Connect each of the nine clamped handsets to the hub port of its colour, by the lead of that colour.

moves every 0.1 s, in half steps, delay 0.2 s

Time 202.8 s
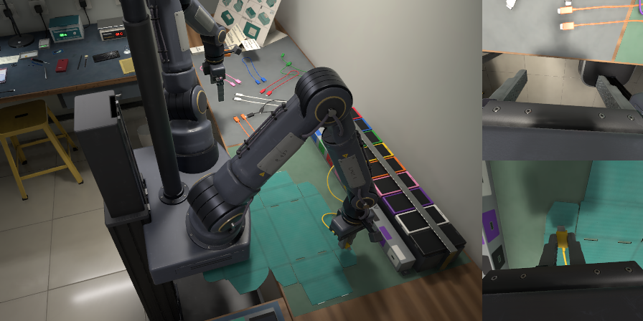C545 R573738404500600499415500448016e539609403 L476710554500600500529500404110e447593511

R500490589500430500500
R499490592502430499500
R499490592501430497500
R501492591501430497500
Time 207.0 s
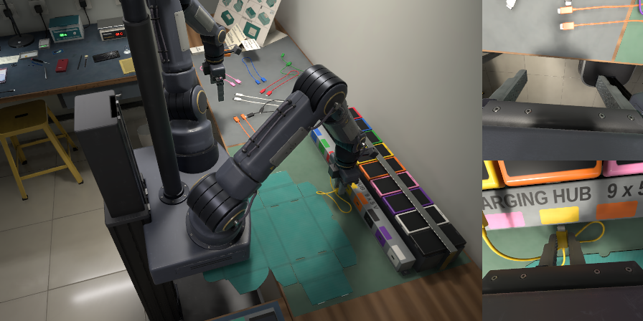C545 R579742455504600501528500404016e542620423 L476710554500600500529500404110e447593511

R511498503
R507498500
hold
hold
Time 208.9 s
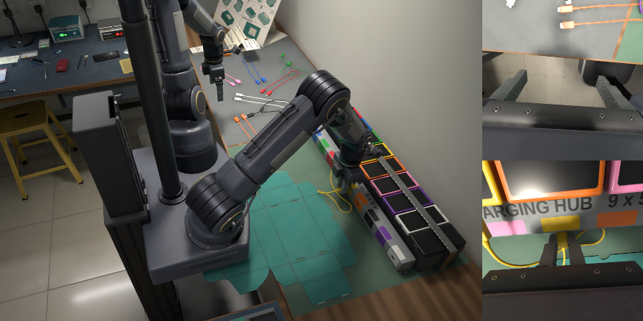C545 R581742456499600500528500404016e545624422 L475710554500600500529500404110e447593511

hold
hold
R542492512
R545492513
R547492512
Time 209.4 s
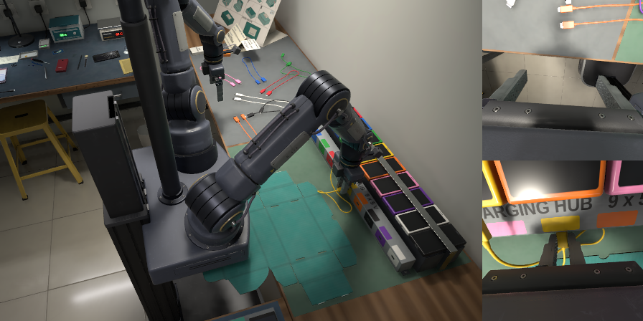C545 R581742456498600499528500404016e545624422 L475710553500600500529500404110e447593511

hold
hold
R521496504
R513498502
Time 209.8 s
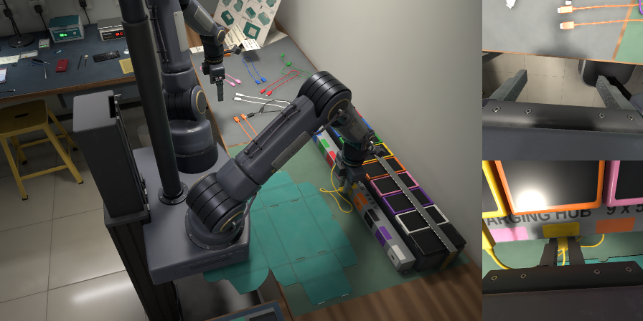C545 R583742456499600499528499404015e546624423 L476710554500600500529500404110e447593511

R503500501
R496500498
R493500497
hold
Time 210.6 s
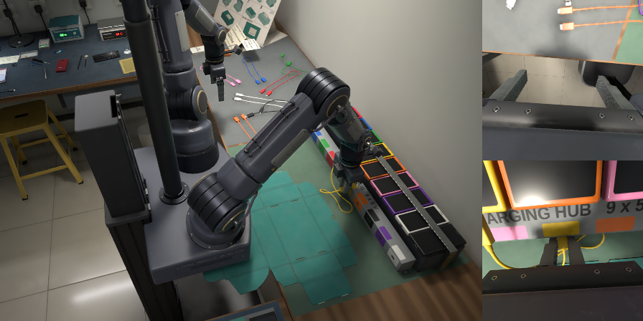C545 R583742456504600501528500404015e544622423 L476711554500600500529500404110e447593511

R493500497
hold
hold
hold
hold
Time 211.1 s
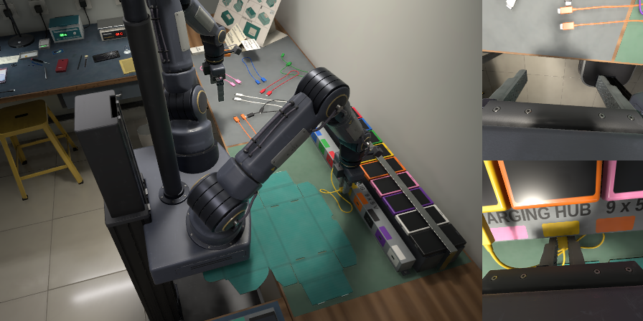C545 R583742456505600501528500404015e544622423 L476711554500600500529500404110e447593511

R499496498 L501498497500502500460
R499482498 L510498489500512500460
R497464499500502500500 L521500480500526500460
R495454503500516500500 L532500471500544500500
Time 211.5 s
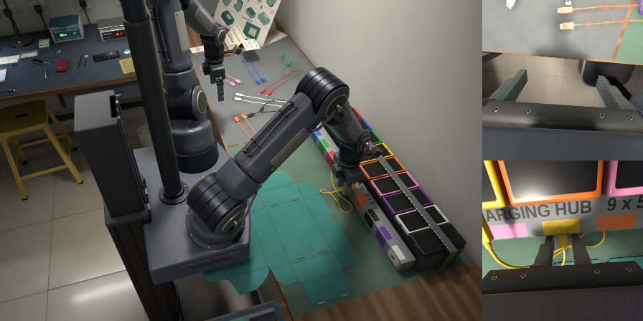C545 R582742456504600501528500404027e543621423 L476710554500600500527500404110e447593511

R491456508501532502496 L538500466500558500460
R489466509501544502500 L541500464500566500460
R491474508498550501500 L543502463499568498460
R489478509498554501500 L544502461499568498500
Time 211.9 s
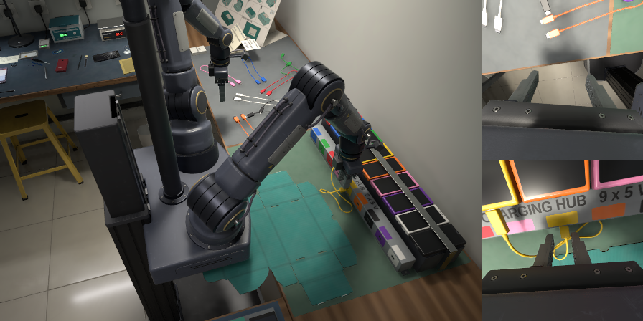C545 R581733458503600501513500401027e538616423 L483711548499600500493500400060e447593512

R489478509501556502500 L544502461500568500500
R490480506501556502500 L543502463502568499500
R491480508500554500500 L543500463499568498500
R489480509500554500500 L541500464499568498500
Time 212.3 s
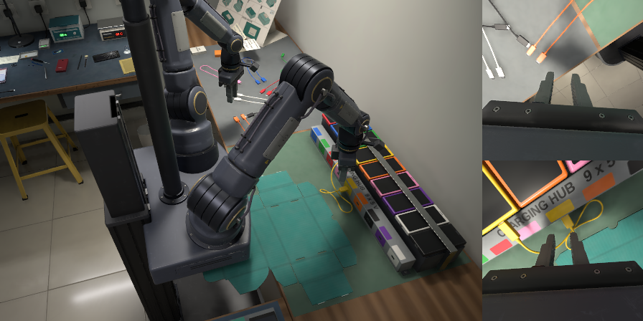C545 R579729460502600499478500402023e534615426 L492711541499600500451500413027e448593514

R489478509501556502500 L544502464500568500500
R491478508501556502500 L543502463500568500500
R491478508501554502500 L543502463500568500500
R489480509502554499500 L543502463499568498500
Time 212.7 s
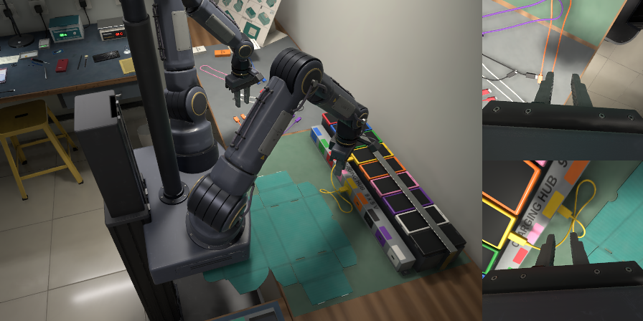C545 R577725462501600499441500419023e529613430 L501712534500600500415500448027e451595518

R489480509502554499500 L543502463499566498500
R487480510501556502500 L544502461499568498500
R488480512501554502500 L544502464502568499500
R488484512500548500500 L544502464502566499500e536520532
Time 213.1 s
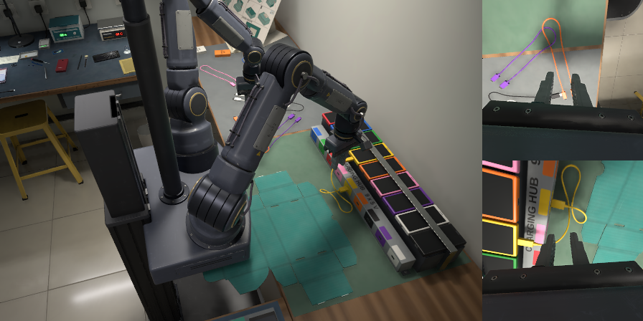C545 R575720464501600499412500453023e522611434 L512713525500600500400500501027e459598525

R486484511502542499500 L543504463500568500500
R486486511502530499500 L543504463499568498500
R487490513500516500500 L543502463499568498500
R489494509 L544502461500568500500
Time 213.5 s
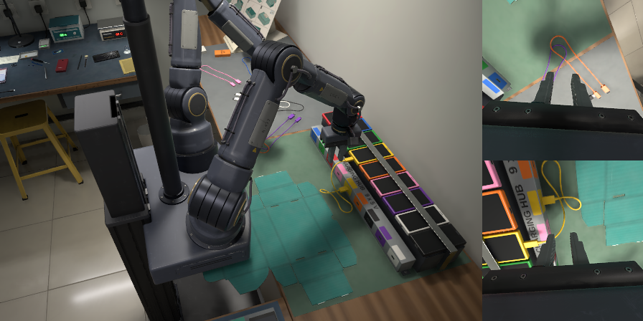C545 R573717467500600500402500482023e519611436 L520714519500600500410500543027e464601530

L543504463500566500500
L544504461500560500500
L546504460500554500500
L543504463499534498500
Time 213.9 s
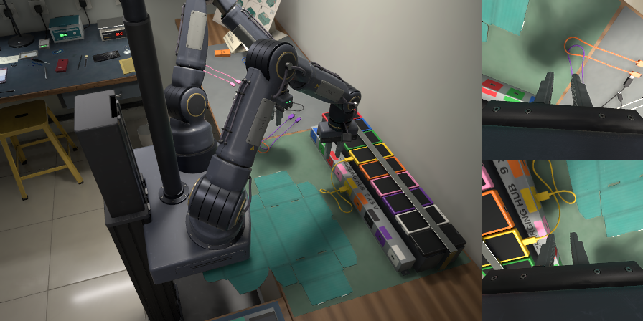C545 R571716469500600499401500489023e516611437 L530715510500600500446500584027e477607535

L534504468499514498500
L519502481
L505500492
hold
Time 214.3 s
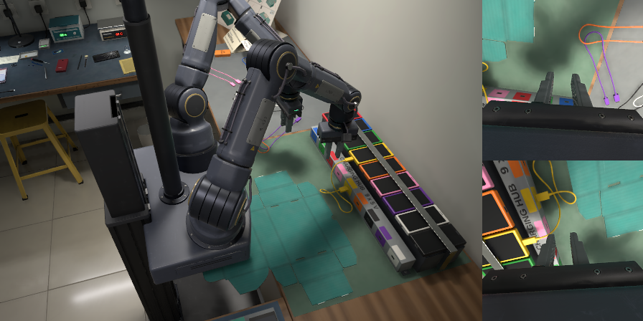C545 R571716469500600500401500489023e516611437 L538716504500600500465500594027e484611536

hold
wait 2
L498496497
hold
hold
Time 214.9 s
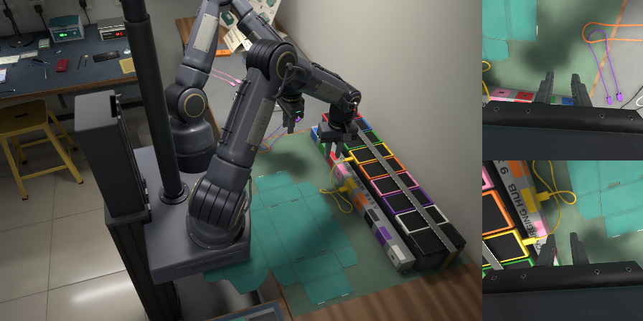C545 R571716469500600500401500489023e516611437 L539716503500600500465500594027e485611536

hold
B499503500
B498511500
B495524500
B492537500
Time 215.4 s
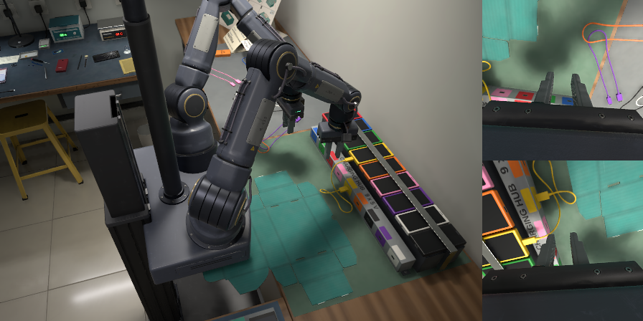C545 R571716469500600500401500489023e516611439 L539716504500600500465500594027e484611538

B489547500
B487555501
B486560501
B486564501
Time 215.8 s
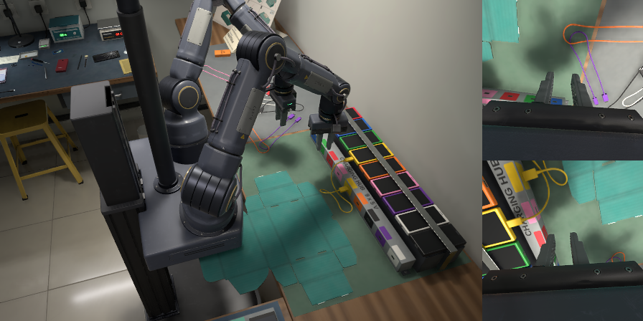C545 R564716481500600500401500489023e509611450 L532716516500600500465500594027e478611549

B486565500
B487560500
B487557500
B489550501
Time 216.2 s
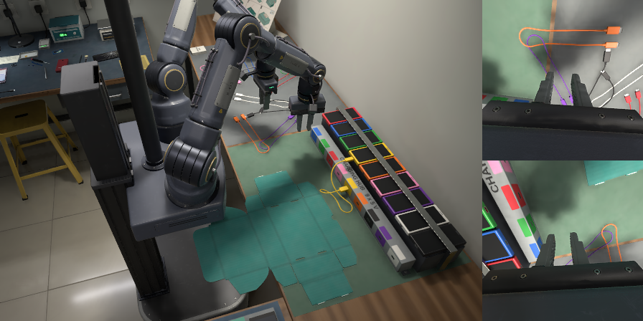C545 R551716506500600499401500489023e496611474 L519716540500600499465501594027e464611572

B491539501
B494529500
B497515500
hold
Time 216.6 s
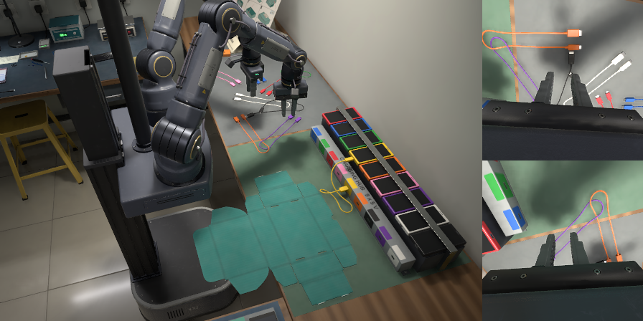C545 R540716526500600499401500488023e484611495 L507716560500600499465501593027e453611594

hold
hold
hold
hold
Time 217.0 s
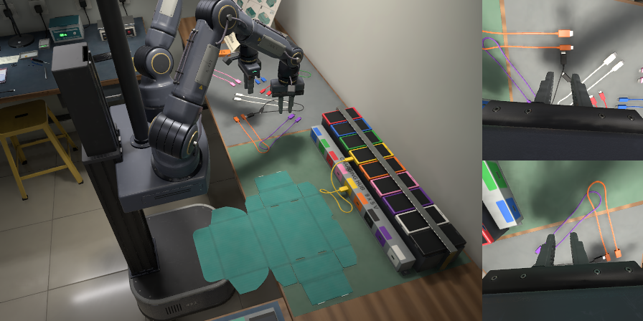C545 R539716528500600500401500489023e484611496 L507716562500600500465500594027e452611595

hold
hold
L501520497
L502542499
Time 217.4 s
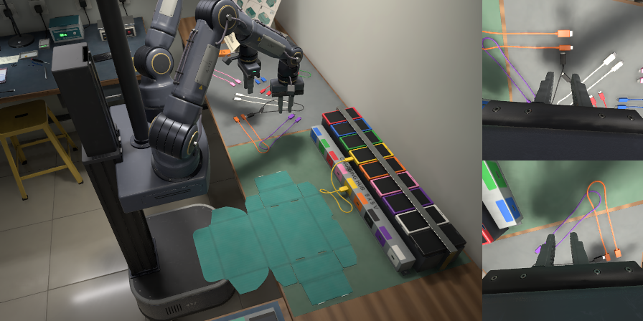C545 R539716528500600499401500488023e484611496 L506716562500600499464501593027e452611595

L502566499
L502576499
L501564497500502500500
L499542498
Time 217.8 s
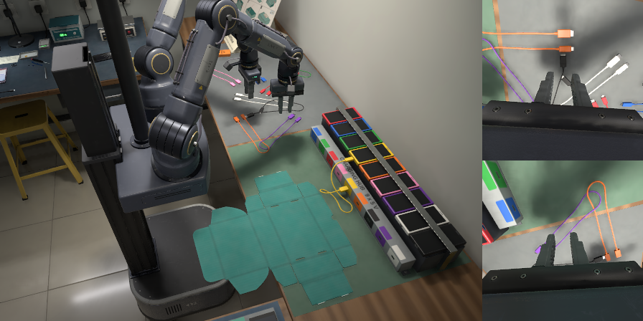C545 R539716528500600500401500488023e484611496 L507724562500600499464500593027e457615596

L499522498
L498506497
hold
hold
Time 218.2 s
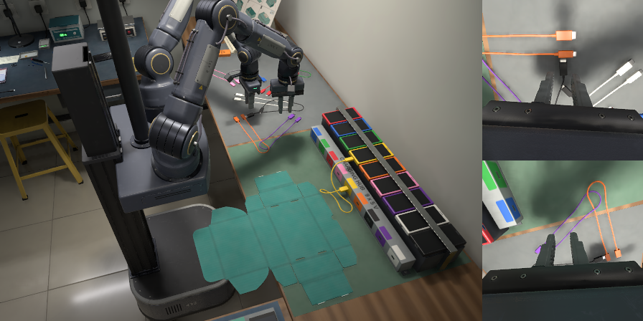C545 R539716528500600500401500488023e484611496 L507734562500600499465501594027e464621598

L502516503502492499500
L504536507502486499500
L503548505500484500500
L501550502500486500500
